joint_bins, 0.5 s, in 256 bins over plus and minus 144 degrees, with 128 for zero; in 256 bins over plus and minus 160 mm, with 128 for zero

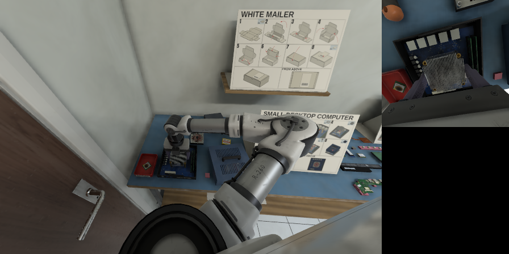R joints 72 102 -102 129 -88 74 76, 608 -63 52, 0 -1 -100, -35 -94 1, 86. Torso joints 677. Base. Head -16 45. Camera 248 -23 621, 68 -20 -71, -28 -96 0

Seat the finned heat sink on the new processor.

128 128 128 128 128 128 128 175 128 128 128 128 128 128
